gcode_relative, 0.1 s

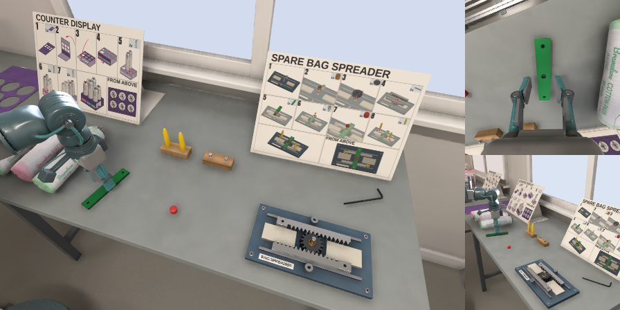R 472 -278 42, -1 0 -100, 25 97 0, 42. Base. Camera 178 -721 617, 64 18 -75, 29 -96 2

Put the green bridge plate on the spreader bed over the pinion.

G91 G1 X-0.3 Y-0.2 Z-1.2
